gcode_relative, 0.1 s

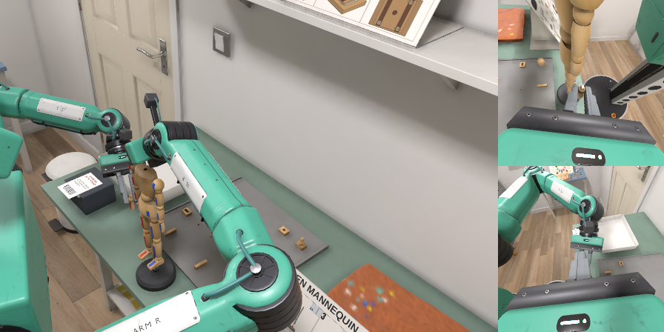R 376 257 1178, -27 78 -57, 94 33 0, 0. L 357 289 1010, -1 -79 -62, -100 2 -1, 13. Base. Camera 247 -639 1795, 34 73 -60, 92 -39 5

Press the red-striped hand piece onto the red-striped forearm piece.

T2 G91 G1 X0.0 Y0.0 Z0.0 A0.0 B0.0 C0.0 S0.0
